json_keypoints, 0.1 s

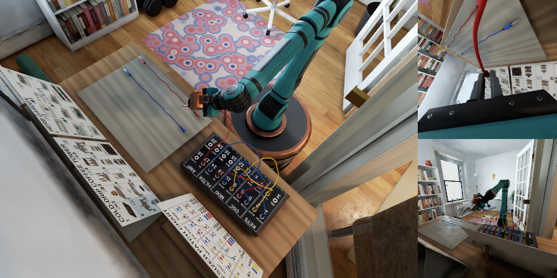R 534 -223 216, 23 -74 -63, 67 59 -45, 12. Base. Camera 1005 149 1113, -39 -23 -89, -60 79 6
{"arm": {"points": [506.3, -134.7, 292.3, 522.8, -232.9, 223.5, 544.5, -213.8, 209.1]}, "base": [0.0, 0.0, 0.000]}

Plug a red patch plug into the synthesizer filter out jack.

{"arm": {"points": [502.6, -100.8, 311.8, 539.2, -188.5, 237.9, 544.7, -173.4, 225.4]}, "base": [0.0, 0.2, 0.000]}
